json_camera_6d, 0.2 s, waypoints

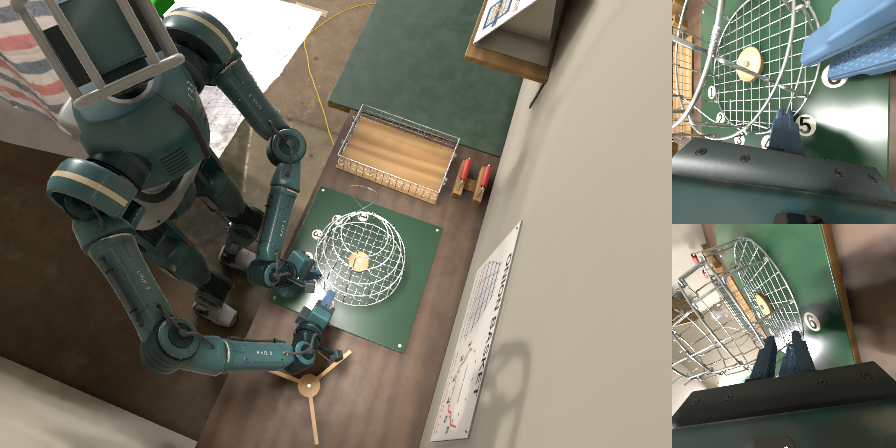R -21 191 1269, 31 -50 81, -40 70 59, 22. L -52 134 1322, 55 10 83, -49 84 23, 0. Base. Camera 1297, 3 -42 -91
{"right": {"position": [-0.021, 0.191, 1.269], "rotation": [0.862, 0.507, -0.013, -0.405, 0.701, 0.587], "gripper": 0.022}, "left": {"position": [-0.052, 0.134, 1.322], "rotation": [0.676, 0.527, -0.515, -0.487, 0.844, 0.226], "gripper": 0.000}, "base": [0.000, 0.000, 0.000]}

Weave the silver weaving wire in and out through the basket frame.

{"right": {"position": [-0.021, 0.189, 1.272], "rotation": [0.875, 0.484, -0.003, -0.382, 0.695, 0.610], "gripper": 0.021}, "left": {"position": [-0.047, 0.136, 1.320], "rotation": [0.645, 0.552, -0.528, -0.508, 0.826, 0.244], "gripper": 0.000}, "base": [0.000, 0.000, 0.000]}
